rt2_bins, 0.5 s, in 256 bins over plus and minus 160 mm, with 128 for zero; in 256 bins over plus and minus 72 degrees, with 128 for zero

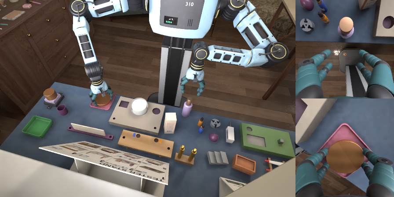R 418 -356 24, 0 -1 -100, 69 -72 0, 75, tips 20 -44 131, 19 47 131, -19 49 131, -19 -45 131. L 324 122 116, 18 1 -98, 0 -100 -1, 64, tips 19 40 131, 19 -40 131, -19 -40 131, -19 39 131. Base. Camera 967 46 792, -61 -15 -77, -23 97 0

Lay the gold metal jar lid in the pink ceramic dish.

0 128 128 128 128 128 128 116 128 128 128 128 128 128 128 128 128 128 128 128 156 126 113 127 129 128 134 128 124 128 128 132 128 128 132 128 128 124 128 128 128 128
